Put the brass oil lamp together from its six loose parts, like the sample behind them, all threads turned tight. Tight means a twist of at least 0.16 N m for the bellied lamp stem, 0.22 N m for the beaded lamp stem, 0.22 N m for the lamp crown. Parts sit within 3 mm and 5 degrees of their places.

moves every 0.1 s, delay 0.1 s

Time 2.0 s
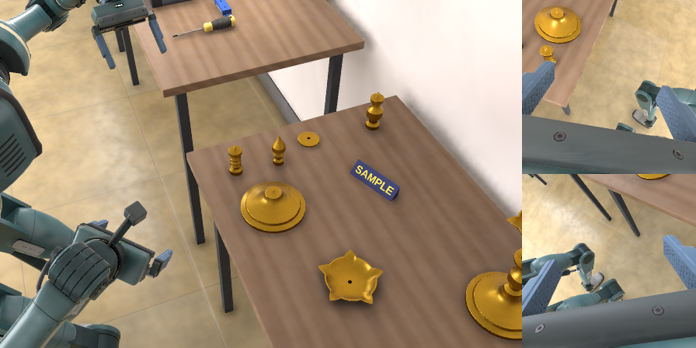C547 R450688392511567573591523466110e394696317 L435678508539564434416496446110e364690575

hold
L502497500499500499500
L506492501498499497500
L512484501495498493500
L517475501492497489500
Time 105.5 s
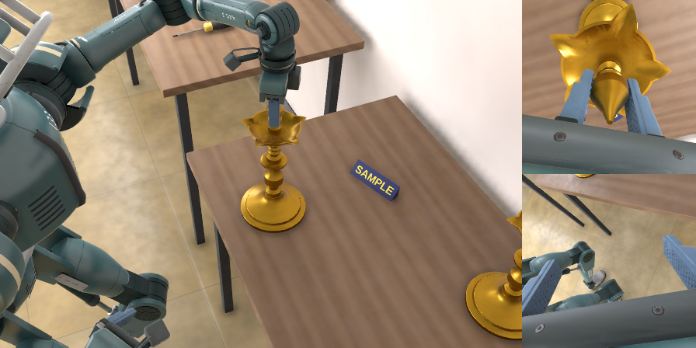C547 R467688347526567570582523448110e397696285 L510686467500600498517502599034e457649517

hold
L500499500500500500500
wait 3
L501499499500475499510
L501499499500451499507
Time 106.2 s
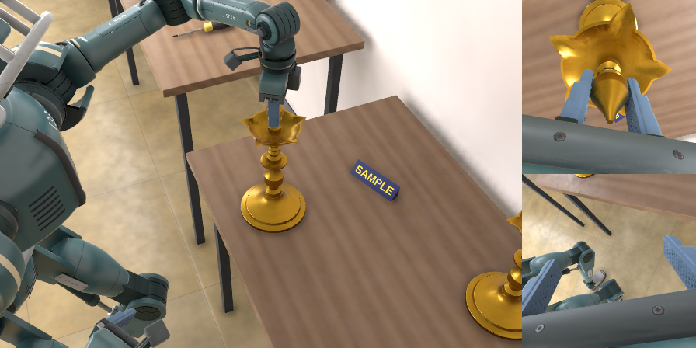C547 R467688347526567570582523448110e397696285 L510686467499600499518502598034e457649517

L499499500500443499500
L499500500500442499500e498494500
L499501500500443499500
L499501500500443499500
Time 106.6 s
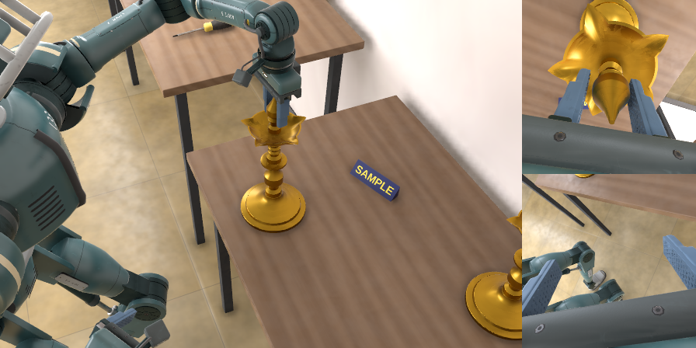C547 R467688347526567570582523448110e397696285 L510685467500600499441501581041e457647517

L499501501500442500500e498494500
L500500501499442500500
L500500500499442499500
L500501500500443499500
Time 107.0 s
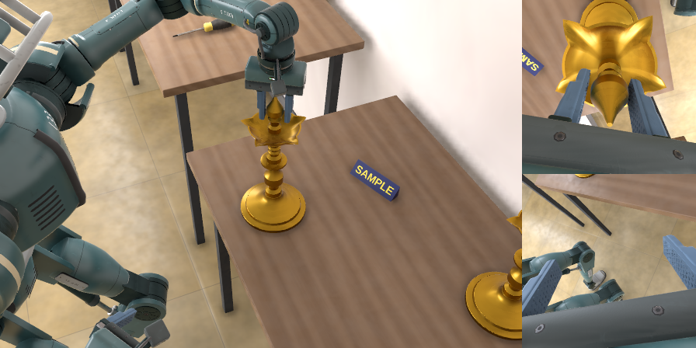C547 R467688347526567570582523448110e397696285 L509686467500600499400500507041e456645517

L500500500500442499500e497492499
L500499500500442499500
L500499500500443499500
L500500500500443499500
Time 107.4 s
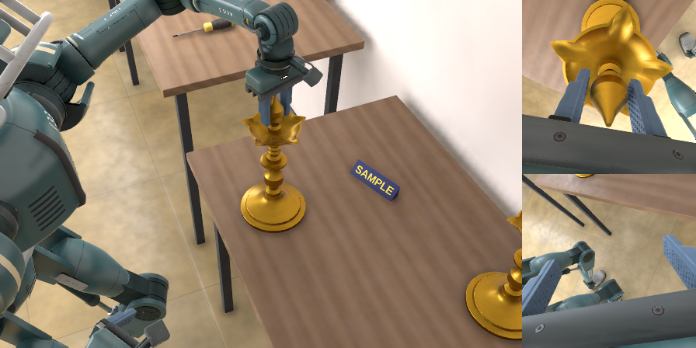C547 R467688347526567570582523448110e397696285 L509686467500600499431499428041e455643517

L500501500500442499500e498493499
L500500500500442499500
L500500500499442499500
L500500500499442500500e497492498
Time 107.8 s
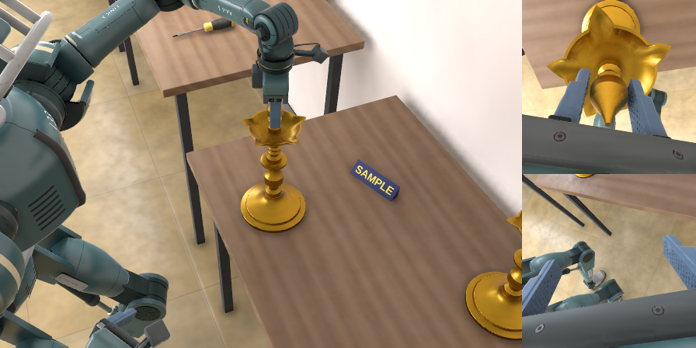C547 R467688347526567570582523448110e397696285 L510686467500600499511499401041e454640516

L500500501500443500500
L500500500500443499500
L500500500500442499500
L499500500500443499500
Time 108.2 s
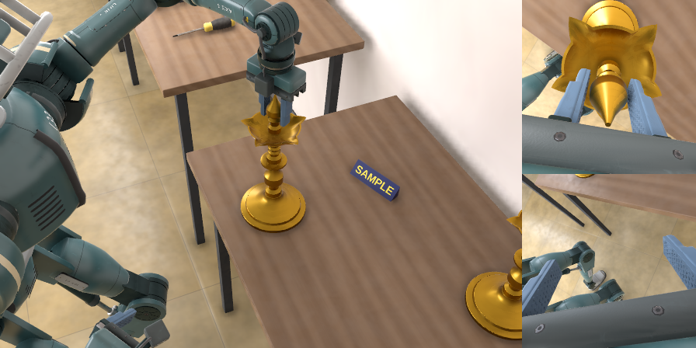C547 R467688347526567570582523448110e397696285 L510686467500600499584499445041e453637516

L500500500500443499500e496490497
L500500501500451500460
L500499500500491500500
L500500500500535501500
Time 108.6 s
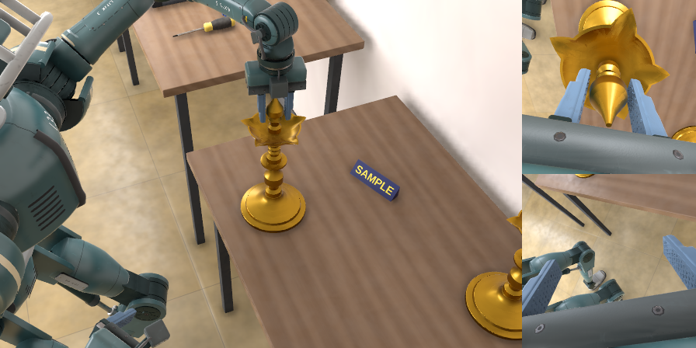C547 R467688347526567570582523448110e397696285 L509686467500600499597500525036e452633515

L500500500500555501500
L500500499500559501500
L500500500500559501500e503506501
L500500500500559501500
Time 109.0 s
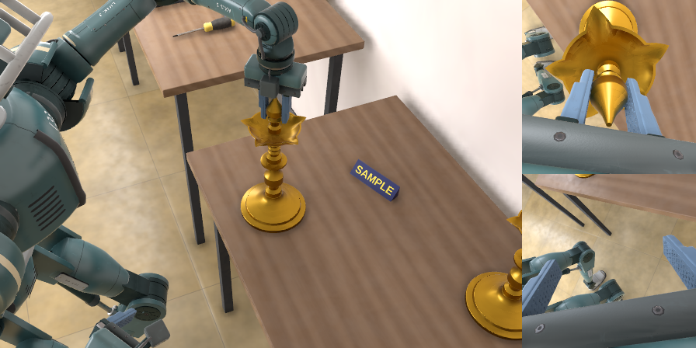C547 R467688347526567570582523448110e397696285 L510686467500600499591499458033e453637516

L500500500501559501500
L499500500501560501500
L499500500501559501500
L499500500501558501500
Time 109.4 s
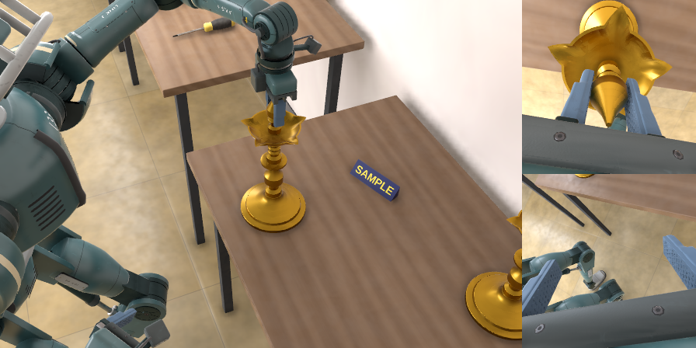C547 R467688347526567570582523448110e397696285 L510686467501600498523498403033e454640517

L499500500502559501500e502503499
L500500500502560501500
L500500500501559501500
L500500500501559501500
